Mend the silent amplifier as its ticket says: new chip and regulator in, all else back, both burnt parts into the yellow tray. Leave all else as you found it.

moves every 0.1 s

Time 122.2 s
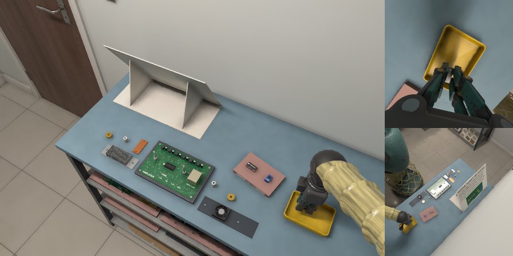C553 R581732356500600500466500406013e573608255

R496519503e503506511
R498515501e504506507
R499509500e503504503
R499503500
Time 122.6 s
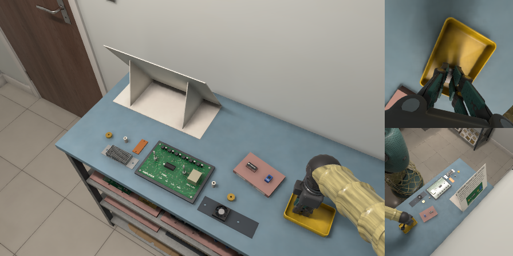C553 R580739356500600500466500406013e574610259

hold
R499500500
hold
hold
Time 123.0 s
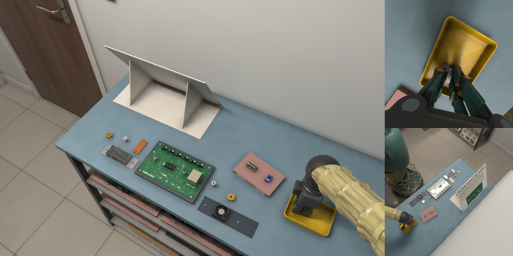C553 R580739357500600500466500406013e574610259

R499499500500500500511
hold
hold
hold
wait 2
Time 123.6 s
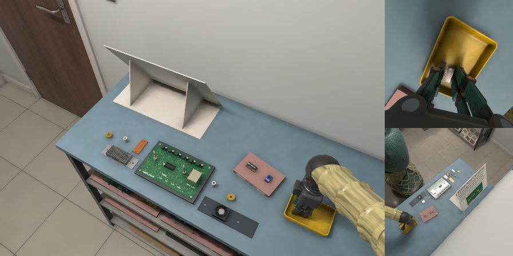C553 R580739357500600500466500406024e574610259

R499489500
R497479503
R489476510e493492501
R481481519500499500500e492494510
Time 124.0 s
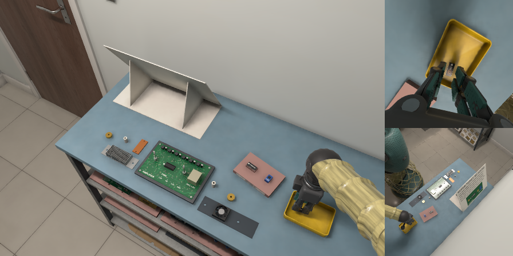C553 R578732359500600500466500406024e572607258

R476489525500489500500e495500518
R473494528500477500500e500506521
R475497525500465500500e508514518
R479499521500456500500e514520512
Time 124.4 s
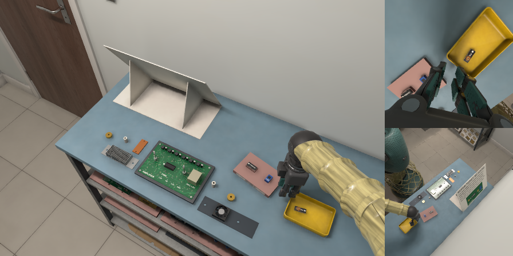C553 R567728370500600500497500400024e572609266

R483500518500452501500e516522509
R485500516500451501500e515522508
R485500515500451500500e513521508
R485500514500451500500e511519509
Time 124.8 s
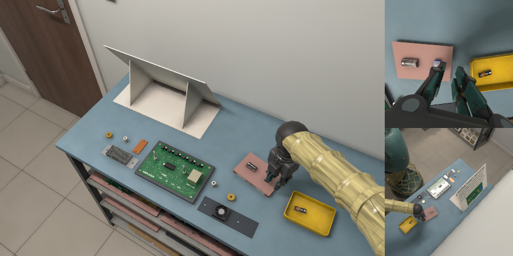C553 R561728377501600499565499424024e578618271

R486499515500451501500e509517510
R486500515500452501500e507516511
R485500515501452501500e506515512
R485500515501452500500e505514513
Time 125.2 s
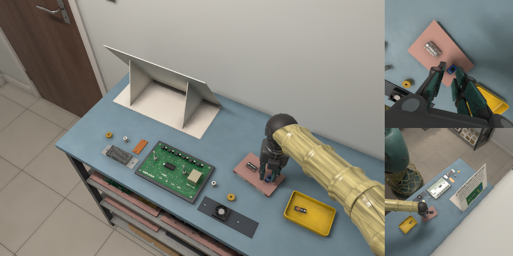C553 R555728384500600500599500487024e581625276

R484500515500451500500e503514515
R483502517500452500500e500512517
R482503519500454501500e498511520
R481504519500460501500e497510521
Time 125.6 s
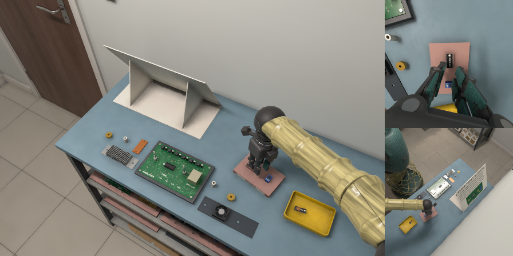C553 R548729392500600500583500556024e581630284

R486504514500475500500
R492504508501490500500
R496502502
hold
